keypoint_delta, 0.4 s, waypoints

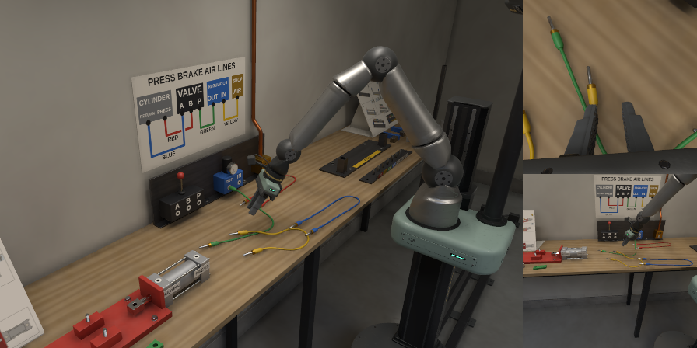R -19 669 1187, -49 87 -7, -15 -1 99, 25. Camera 1598, 1 42 91, 100 -2 0

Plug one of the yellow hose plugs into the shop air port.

R505505485506501489498501488
